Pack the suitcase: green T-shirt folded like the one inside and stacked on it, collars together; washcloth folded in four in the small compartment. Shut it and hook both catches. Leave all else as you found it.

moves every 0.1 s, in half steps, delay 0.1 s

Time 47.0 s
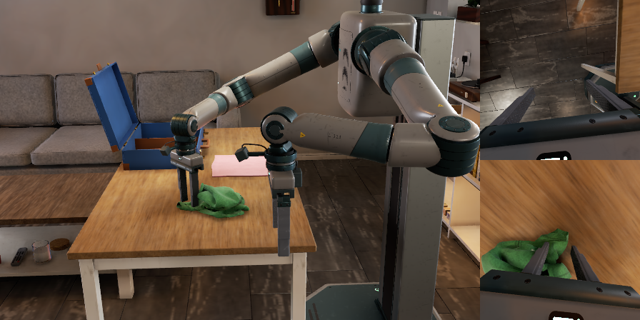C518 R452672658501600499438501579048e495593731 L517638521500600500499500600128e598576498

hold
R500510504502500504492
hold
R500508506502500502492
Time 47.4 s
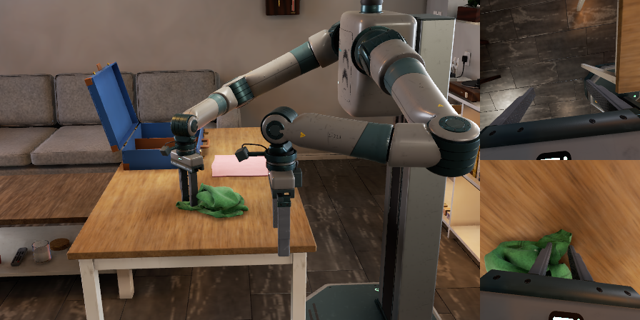C518 R452672657501600499439501579040e495594730 L517638521500600500499500600128e598576498

hold
R500508508502500502491
hold
R500508506502502502492
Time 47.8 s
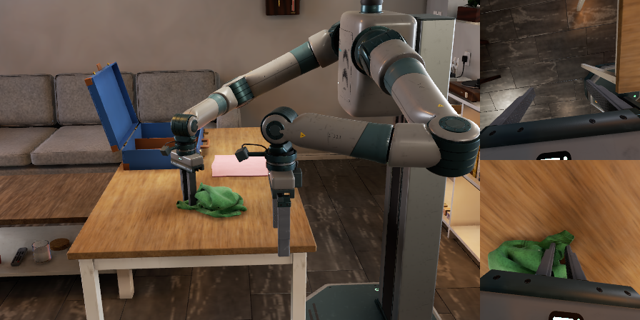C518 R452672657501600499438501579024e495594731 L517638521500600500499500600128e598576498

R500508506
R500508506502500502491
R500508506502500502500
R500508506502500502495
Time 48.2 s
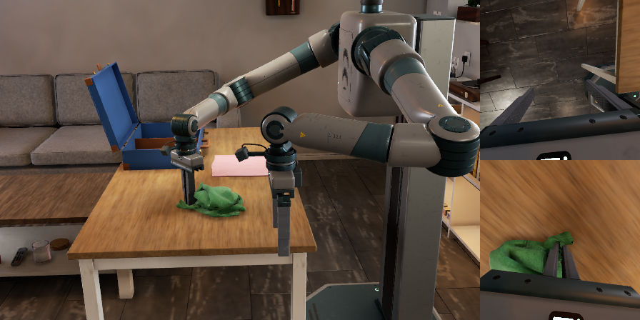C518 R452672657501600499439501579009e495594731 L517638521500600500499500600128e598576498

R500506506502500502495
hold
hold
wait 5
R504488506
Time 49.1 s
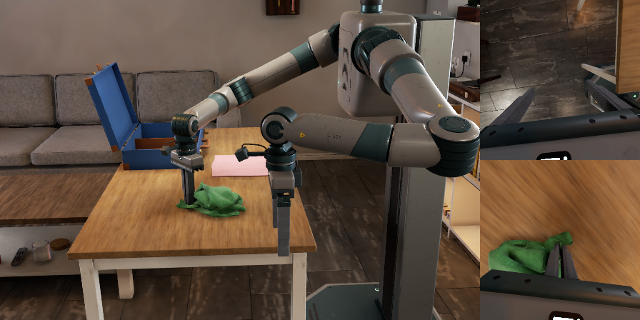C518 R451672657500600500438500579005e495593731 L517638521500600500499500600128e598576498

R506470506e492482508
R508452506
R510440504
R510436504
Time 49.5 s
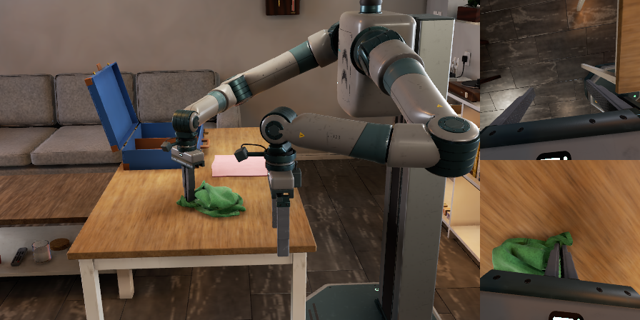C518 R452668658499600500439500579005e494592732 L517638521500600500499500600128e598576498

R508436504
R508438504
R508440502
R506456502
